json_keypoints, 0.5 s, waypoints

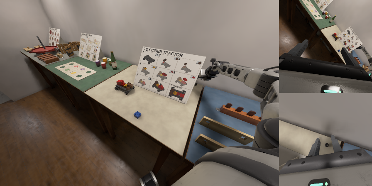R 479 -740 67, 58 -33 -75, -49 -87 0, 36. L 333 411 372, 71 -55 -44, -39 -83 40, 110. Base. Head -26 40. Camera 116 -38 453, 68 -34 -65, -44 -90 0
{"right": {"points": [409.7, -701.0, 156.6, 492.9, -715.7, 66.9, 465.1, -764.9, 67.0]}, "left": {"points": [247.7, 476.3, 424.3, 308.4, 356.9, 398.1, 358.5, 464.7, 345.5]}, "base": [0.0, 0.0, 0.000], "head": [-0.459, 0.706]}

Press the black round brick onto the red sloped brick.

{"right": {"points": [411.3, -699.8, 146.1, 494.5, -715.8, 56.6, 466.1, -764.6, 56.7]}, "left": {"points": [247.7, 476.4, 424.3, 308.4, 357.1, 398.1, 358.5, 464.9, 345.5]}, "head": [-0.457, 0.706]}
